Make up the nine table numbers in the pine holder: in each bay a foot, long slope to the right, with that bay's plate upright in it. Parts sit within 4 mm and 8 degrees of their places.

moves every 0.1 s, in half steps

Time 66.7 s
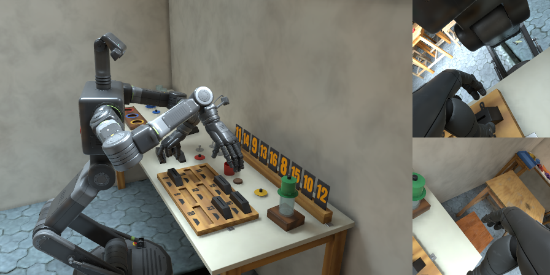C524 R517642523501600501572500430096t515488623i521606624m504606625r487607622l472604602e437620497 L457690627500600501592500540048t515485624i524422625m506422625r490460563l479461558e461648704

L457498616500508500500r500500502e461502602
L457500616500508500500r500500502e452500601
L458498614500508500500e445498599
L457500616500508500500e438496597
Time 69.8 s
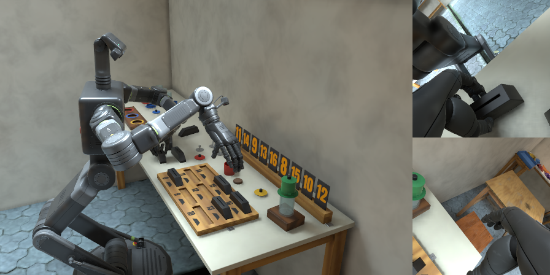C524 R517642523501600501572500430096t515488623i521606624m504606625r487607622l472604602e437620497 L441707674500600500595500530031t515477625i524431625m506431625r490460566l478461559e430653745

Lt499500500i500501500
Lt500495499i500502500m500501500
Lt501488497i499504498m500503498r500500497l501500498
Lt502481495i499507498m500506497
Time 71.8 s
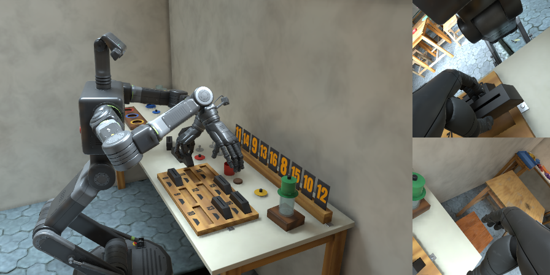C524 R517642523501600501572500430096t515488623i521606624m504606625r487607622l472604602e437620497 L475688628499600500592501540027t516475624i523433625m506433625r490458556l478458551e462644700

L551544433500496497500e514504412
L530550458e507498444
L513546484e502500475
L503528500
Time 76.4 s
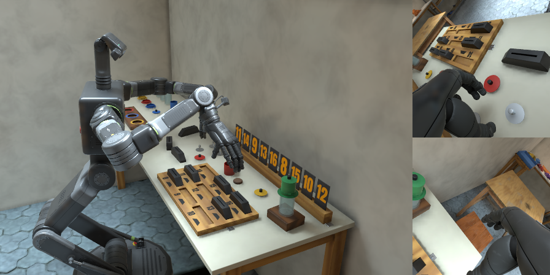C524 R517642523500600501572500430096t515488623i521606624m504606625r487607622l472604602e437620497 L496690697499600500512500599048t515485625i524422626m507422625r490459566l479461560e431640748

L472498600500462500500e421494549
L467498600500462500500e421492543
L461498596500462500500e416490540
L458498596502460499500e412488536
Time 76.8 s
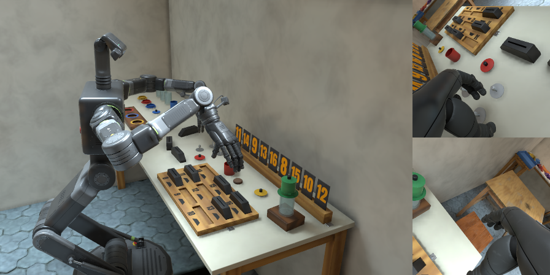C524 R517642523501600501572500430096t515488623i521606624m504606625r487607622l472604602e437620497 L490690717500600500484500599048t515485625i524422626m507422625r490459566l479461560e415638757

L454498594502460499500e415488530
L456498593500460500500e413486524
L454502591500462500500
L457504595500462500500
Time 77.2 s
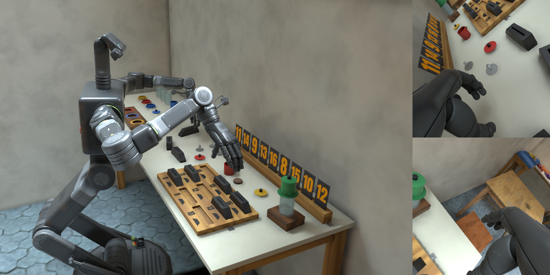C524 R516642523501600501572500430096t515488623i521606624m504606625r487607622l472604602e437620497 L481690736500600500457500591048t515485625i524422626m507422625r490459566l479461560e398635763

L457510592500466500500
L461520583500472500500
L473530557500482500500
L486534530
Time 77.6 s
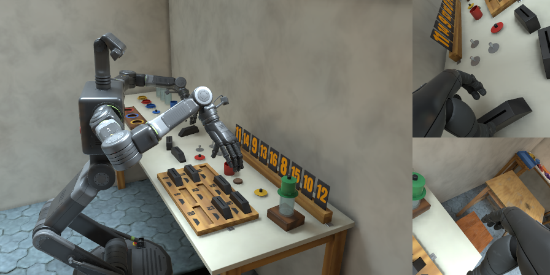C524 R516642523501600501572500430096t515488623i521606624m504606625r487607622l472604602e437620497 L473694753500600499440501580048t515485625i524422626m507422625r490459566l479461560e387634764

L495524510
L498510501
hold
hold
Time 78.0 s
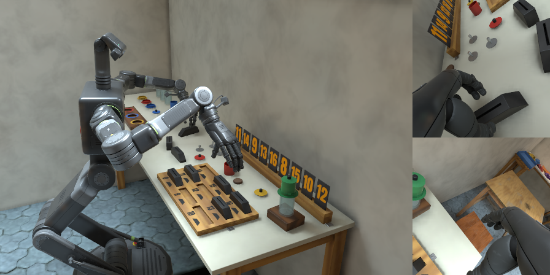C524 R516642523501600501572500430096t515488623i521606624m504606625r487607622l472604602e437620497 L473698754500600500440500580048t515485625i524422626m507422625r490459566l479461560e387635764

hold
hold
L502498499
hold
L502498499
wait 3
L502512499
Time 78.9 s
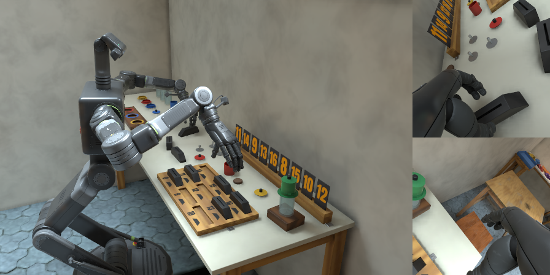C524 R516642523501600501572500430096t515488623i521606624m504606625r487607622l472604602e437620497 L473697754500600500440500580048t515485625i524422626m507422625r490459566l479461560e387635764

L500526497
L499534498
L500530500
L500530500
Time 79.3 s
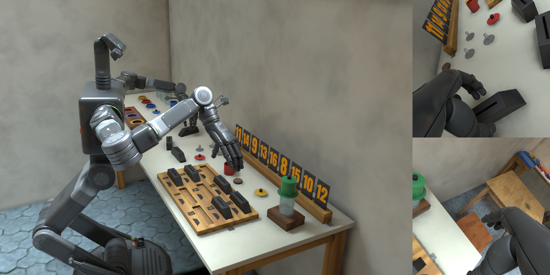C524 R516642523501600501572500430096t515488623i521606624m504606625r487607622l472604602e437620497 L473703753500600500440500580048t515485625i524422626m507422625r490459566l479461560e388636764

L500526500
L500516500
L500506500
hold
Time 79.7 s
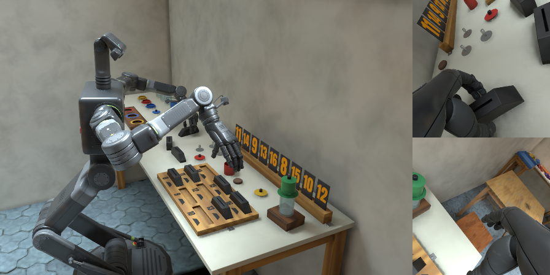C524 R516642523501600501572500430096t515488623i521606624m504606625r487607622l472604602e437620497 L473707753500600500440500580048t515485625i524422626m507422625r490459566l479461560e389637763

hold
hold
Lt500494500i500505500m500505500
hold
Li500505500m500505500
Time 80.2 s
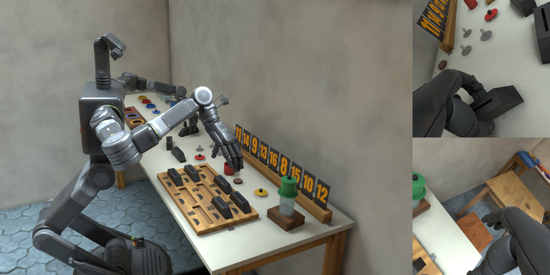C524 R516642523501600501572500430096t515488623i521606624m504606625r487607622l472604602e437620497 L473707753500600500440500580039t515480625i524426626m507426625r490459566l479461560e389637763

Lt500495500i500506500m500505500
Lt500495500i500506500m500505500
Li500506500m500505500
Lt500495500i500506500m500505500
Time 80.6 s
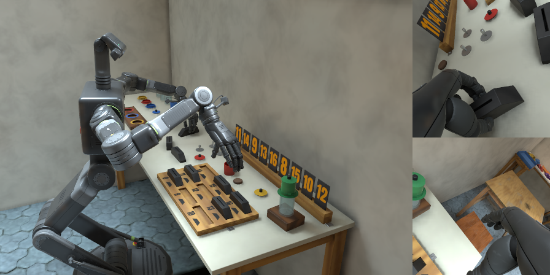C524 R516642523501600501572500430096t515488623i521606624m504606625r487607622l472604602e437620497 L473707753500600500440500580030t515477625i524432626m507431625r490459566l479461560e389637763

Lt500500499i500501500m500505500
Lt500495499i500503499m500501499
Lt501488497i499505498m499503498r500500498l500499498
Lt501481495i499508497m499506497r500500497l501500497
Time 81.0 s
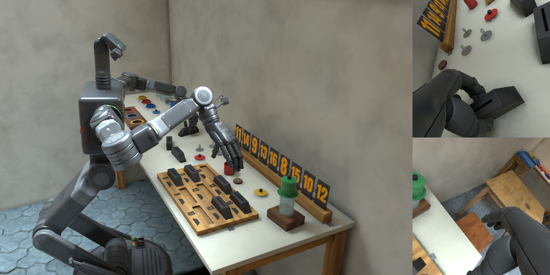C524 R516642523501600501572500430096t515488623i521606624m504606625r487607622l472604602e437620497 L473707753500600500440500580028t515476624i524433625m506432625r490459565l479461559e389637763

Lt502481495i499508498m499507497
L500488500i499509498r500500497l501499497
L500470500m500508498r500500497l501500497
L503444495500498500500
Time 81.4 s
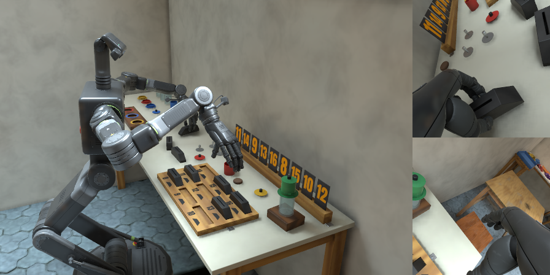C524 R516642523501600501572500430096t515488623i521606624m504606625r487607622l472604602e437620497 L473704753500600500440500580027t515475624i524433625m506432625r490459561l479461555e388637764

L507420484500494500500r500500497l500500498
L516414460500486500500
L530430430500476500500
L540458405500470500500t501483496r499499497l500499498e511486501
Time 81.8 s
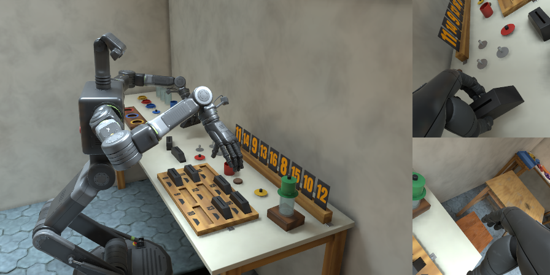C524 R516642523501600501572500430096t515488623i521606624m504606625r487607622l472604602e437620497 L478689744500600500431500572027t515475624i524433625m506433625r491460559l479460553e386634764

L547480394500466500500e526494499
L548490390500464500500
L548498390498464501500
L547498389499464498500m500508497r500498499l500499499
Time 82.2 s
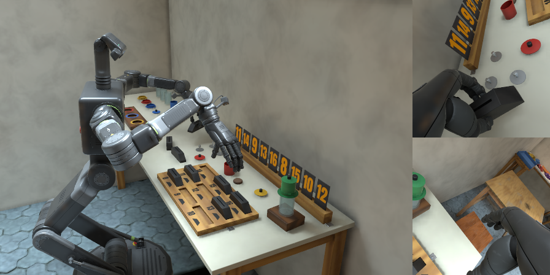C524 R516642523501600501572500430096t515488623i521606624m504606625r487607622l472604602e437620497 L487688722500600500416500554027t515475624i524433625m506433625r490459557l479459552e394634763

L543498390499464498500
L540498387499462498500
L536498388500462500500e590510473
L532498386500464500500e599510462
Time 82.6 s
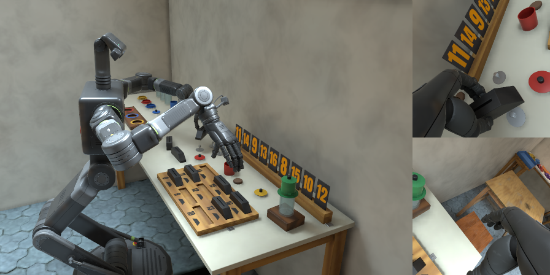C524 R517642523501600501572500430096t515488623i521606624m504606625r487607622l472604602e437620497 L495688699500600500405500531027t515475624i524433625m507433625r490457556l478458551e410636759

L529496386500464500500e604512453
L522498387500464500500e607518440
L518498385499462498500e608518429
L512498382499462498500e607516416
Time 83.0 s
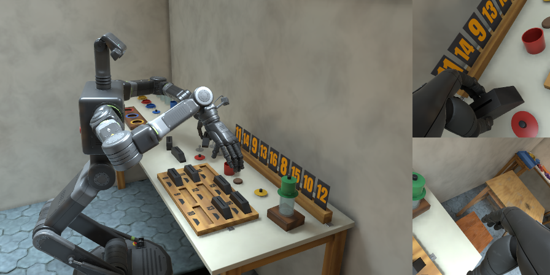C524 R517642523501600501572500430096t515488623i521606624m504606625r487607622l472604602e437620497 L500688675500600500400500506027t515475624i524433625m507433625r490457556l478458551e432639748

L508498383500464500500e604514400
L505496383500464500500e597512391
L502498382500464500500e589514379
L499500382500464500500e578514370
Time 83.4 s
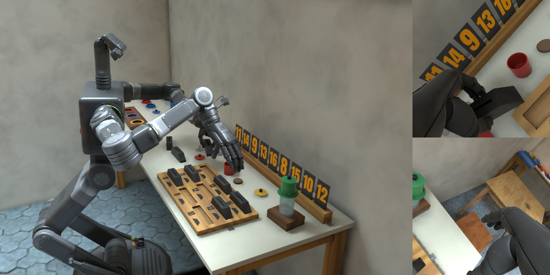C524 R517642523500600501572500430096t515488623i521606624m504606625r487607622l472604602e437620497 L502688651500600500402500481027t515475624i524433625m507433625r490457556l478458551e452642726

L501504384500464500500e565514363
L500516389500468500500e547518368
L499534401500472500500e531526379
L497546429499480498500e516528410
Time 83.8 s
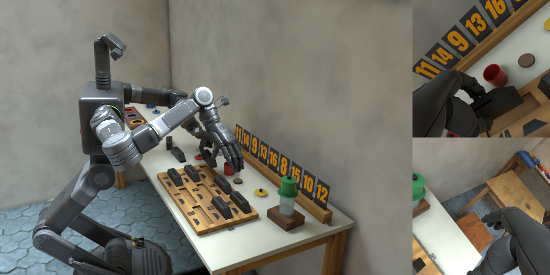C524 R517642522501600501572500430096t515488623i521606624m504606625r487607622l472604602e437620497 L502693630499600500408500460027t515475624i524433625m507433625r490457556l478458551e462646700

L497550463499490498500
L499536490
L498516501
hold
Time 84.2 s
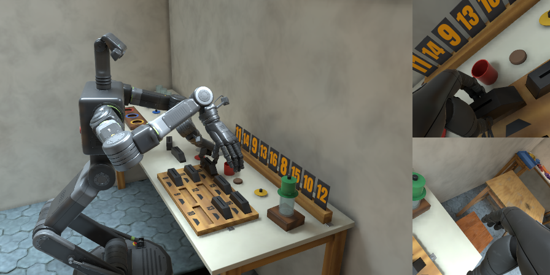C524 R517642523501600501572500430096t515488623i521606624m504606625r487607622l472604602e437620497 L502699627500600500409500458027t515475624i524433625m507433625r490457556l478458551e462650694

Lt503483496m499508497
hold
hold
hold
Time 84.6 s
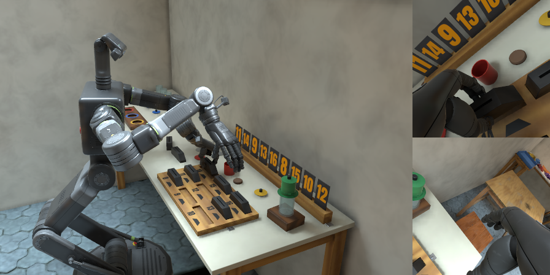C524 R517642523501600501572500430096t515488623i521606624m504606625r487607622l472604602e437620497 L502699627500600500409500458027t516475624i524433625m506433625r490457556l478458551e462650694

L497496503
L495496504
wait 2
Lt501483495
hold
L498498501
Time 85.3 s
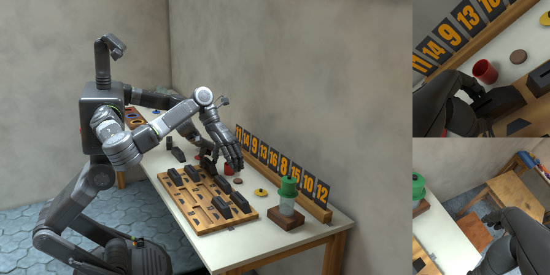C524 R517642523501600501572500430096t515488623i521606624m504606625r487607622l472604602e437620497 L502699627500600500409500458027t516475624i524433625m506433625r490457556l478458551e462650695

L496502501500502500500
L496506501502504499500
L496508501
L496508501
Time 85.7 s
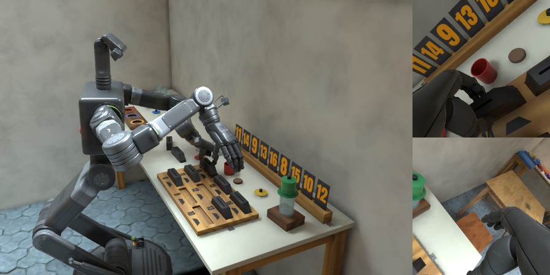C524 R517642523501600501572500430096t515488623i521606624m504606625r487607622l472604602e437620497 L501700627500600501409501460027t516475624i524433625m506433625r490457556l478458551e462651695

L496510501
L498512501
L500514503t500483496
L498512501
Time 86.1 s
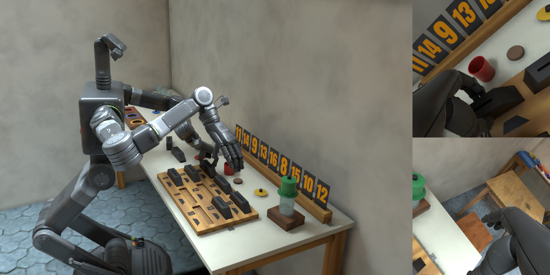C524 R517642523501600501572500430096t515488623i521606624m504606625r487607622l472604602e437620497 L501703627500600501408501460027t516475624i524433625m506433625r490457556l478458551e462652695

hold
L498500501
hold
hold
L497498503500502500500t500491498i499505499m500504499
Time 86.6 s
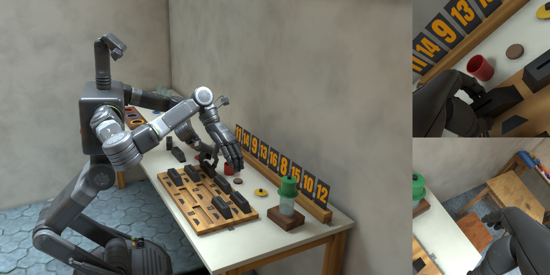C524 R517642523501600501572500430096t515488623i521606624m504606625r487607622l472604602e437620497 L501704627501600501408501460027t515475624i524433625m506433625r490457556l478458551e462653695

Lt501500500i500500501m500501500
Lt500501500i500499500m500499500
Lt500501500i500498500m500498500
Lt500501500m500497500
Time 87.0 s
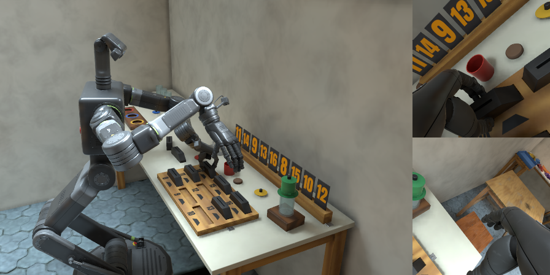C524 R517642523501600501572500430096t515488623i521606624m504606625r487607622l472604602e437620497 L501704627500600501408501460031t516477625i524431626m506431625r490457556l478458551e462653695

L498494501t500502500i500497500m500497500
L498484501500498500500t499508500i500492500m500492500r500501504l500501503
L498470501i500492500m500492500
L498452501r500502507l501502506
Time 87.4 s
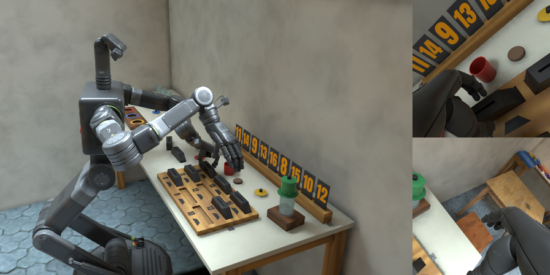C524 R517642523501600501572500430096t515488623i521606624m504606625r487607622l472604602e437620497 L501702627500600501408501460044t515483625i524424626m506424625r490458559l478459553e462652695

L498440501t500502500l500501504e509466498
L498444501r500499503l500500503
L498458501r500500502l500500502
L497478500r500500502
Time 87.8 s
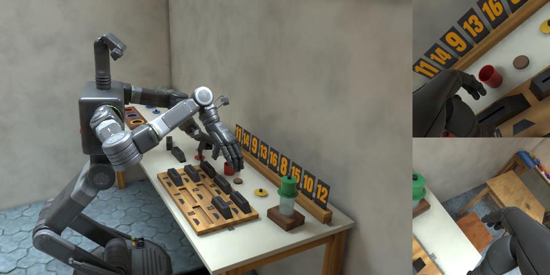C524 R517642523501600501572500430096t515488623i521606624m504606625r487607622l472604602e437620497 L501691627500600501408501460048t515485625i524422626m506422626r490459564l478460558e463646695

L498490501
Ll501500501
Lr500501501
hold
Ll500500501 B499501503
B498506514
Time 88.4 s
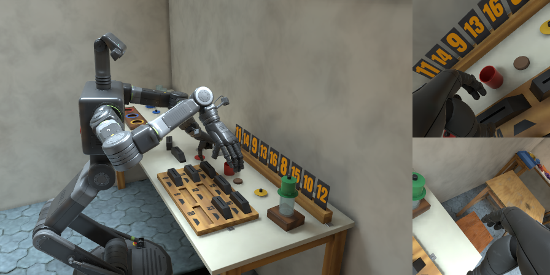C524 R517642523501600501572500430096t515488623i521606624m504606625r487607622l472604602e437620497 L501691627500600501409501459048t515485625i524422626m506422626r490460566l479460559e463646695

B496512529
B494518543
B492524554
B490528564
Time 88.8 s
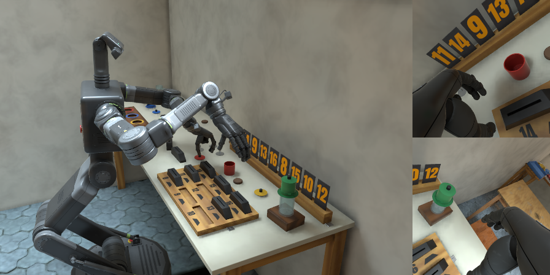C524 R523642541500600501578500438096t515488623i521606624m504606625r487607622l472604602e448620511 L498691643500600501413501451048t515485625i524422626m506422626r490460566l479461560e450646710

B488530570
B488530573
B488531573
B489529569
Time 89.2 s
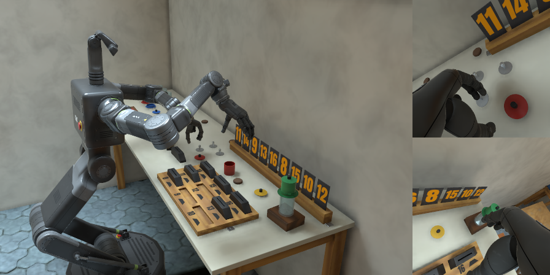C524 R530642588500600501591500458096t515488623i521606624m504606625r487607622l472604602e463620538 L481690682500600501427501432048t515485625i524422626m506422626r490460566l479461560e423646733

B490526563
B492522554
B494517540
B496511526
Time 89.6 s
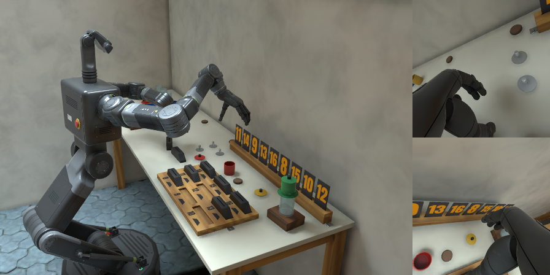C524 R529642621500600501596500473096t515488623i521606624m504606625r487607622l472604602e471620560 L465691705500600501439500421048t515485625i524422626m506422626r490460566l479461560e400646746

B498505511
hold
hold
hold
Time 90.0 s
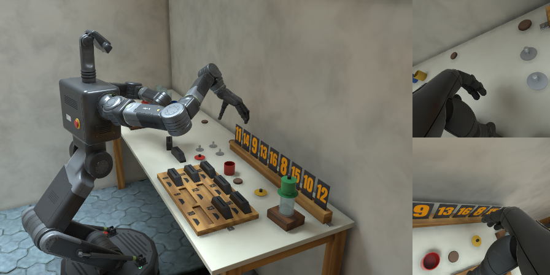C524 R528643624500600501597500475096t515488623i521606624m504606625r487607622l472604602e471620563 L463691708500600501441501420048t515485625i524422626m506422626r490460566l479461560e396646747

hold
hold
hold
L497498500
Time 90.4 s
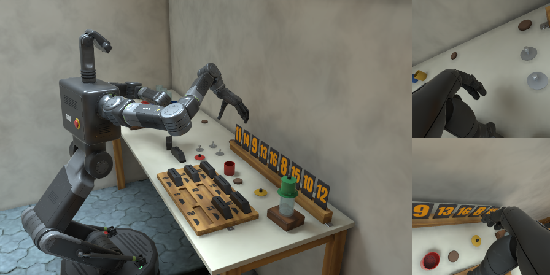C524 R528642624500600501597500475096t515488623i521606624m504606625r487607622l472604602e471620563 L463691707500600501441501420048t515485625i524422626m506422626r490460566l479461560e396646747

hold
hold
hold
L492498518
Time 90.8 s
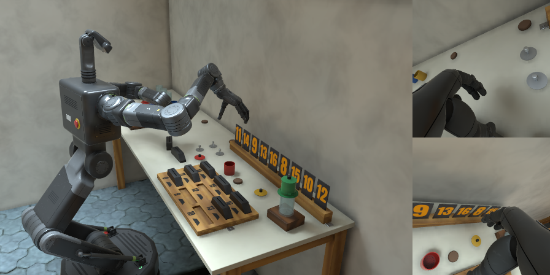C524 R528642624500600501597500475096t515488623i521606624m504606625r487607622l472604602e471620563 L463691707500600501440501420048t515485625i524422626m506422626r490460566l479461560e396646747

L486498539500502500500
L478496566500506500500
L470496588500510500500
L466498605500512500500e424488571
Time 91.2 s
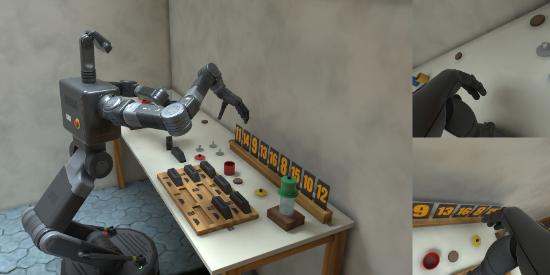C524 R528642624500600501597500475096t515488623i521606624m504606625r487607622l472604602e471620563 L459690722500600501437501423048t515485625i524422626m506422626r490460566l479461560e388645756

L464498609500514500500e415486570
L464498609500514500500e411486563
L464496609499514498500e409488554
L464496609499514498500e410486545
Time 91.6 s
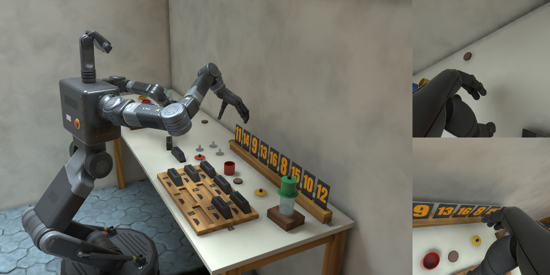C524 R528642624500600501597500475096t515488623i521606624m504606625r487607622l472604602e471620562 L452690744500600500429500429048t515485625i524422626m506422626r490460566l479461560e370643769

L463498611500516500500
L464498609500516500500
L464498609500514500500
L464498612500514500500
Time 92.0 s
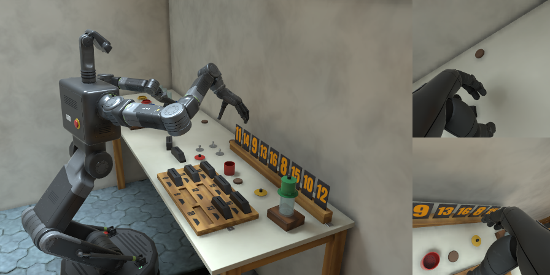C524 R528642624500600501597500475096t515488623i521606624m504606625r487607622l472604602e471620562 L445690766500600500422500437048t515485625i523422626m506422626r490460566l479461560e352641776

L464498609500514500500e432488513
L463500611499514498500e440486509
L466500608500514497500
L466510602502512499500
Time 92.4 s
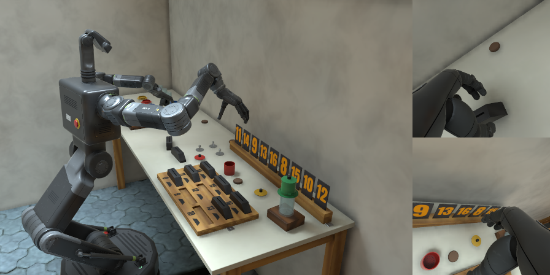C524 R528642624500600501597500475096t515488623i521606624m504606625r487607622l472604602e471620562 L438691788500600500416500445048t515485625i523422626m506422626r490460566l479461560e339639778

L469520593500510500500
L478532564500508500500
L487534534
L495522510
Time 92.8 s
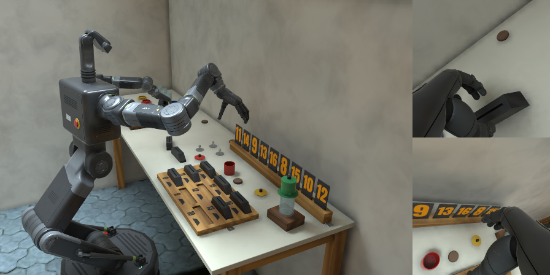C524 R528642624500600501597500475096t515488623i521606624m504606625r487607622l472604602e471620562 L435697800500600500414500449048t515485625i523422626m506422626r490460566l479461560e335641778

L497506500
hold
hold
hold
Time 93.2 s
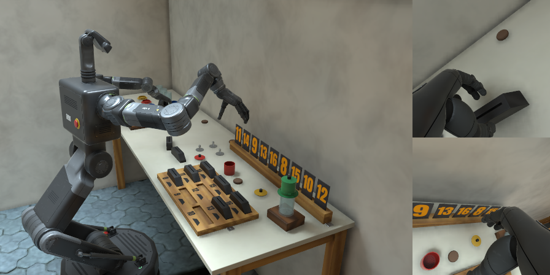C524 R528642624500600501597500475096t515488623i521606624m504606625r487607622l472604602e471620562 L435698800500600500414500449048t515485625i523422626m506422626r490460566l479461560e335641778

L500512500
L502526499
L502532499
L500528500
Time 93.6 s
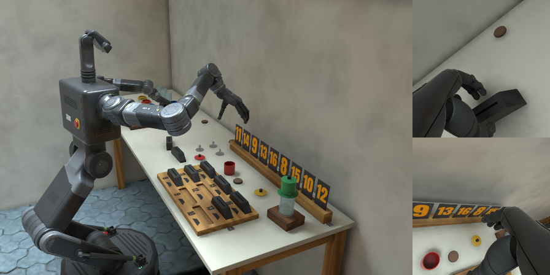C524 R528642624500600501597500475096t515488623i521606624m504606625r487607622l472604602e471620562 L435703800500600500414500449048t515485625i523422626m506422626r490460566l479461560e336643778

L497528500
L496526498
L497516500
hold
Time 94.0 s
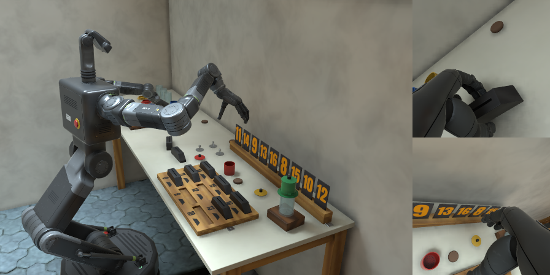C524 R528642624500600501597500475096t515488623i521606624m504606625r487607622l472604602e471620562 L435707799500600500414500449048t515485625i523422626m506422626r490460566l479461560e337646777

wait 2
Lt500494500i500506500m500505500
hold
Li500507500m500505500
Lt500495500i500507500m500505500
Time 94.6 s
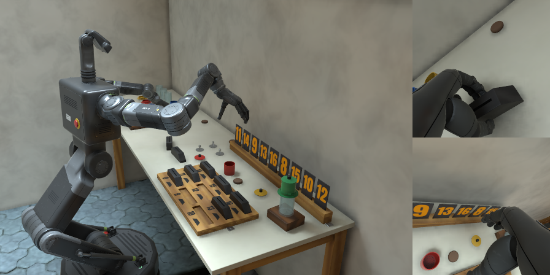C524 R528642624500600501597500475096t515488623i521606624m504606625r487607622l472604602e471620562 L435707799500600500414500449038t515480625i523428626m506426625r490460566l479461560e337646777

Lt500495500i500507500m500505500
Lt500495500i500507500m500505500
Lt500500499i500502500m500505500
Li500502499m500505500
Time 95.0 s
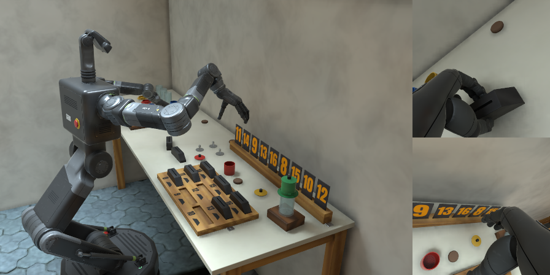C524 R528642624500600501597500475096t515488623i521606624m504606625r487607622l472604602e471620562 L435707799500600500414500449030t515477625i524433626m506432626r490460566l479461560e337646777

Lm500503500
L497498500t501490499i500506499m500502499r500500499l500500499
Lt501483497i499509498m500504498r500500497l500500497
Lt502478495i499511497m500506497l501500497
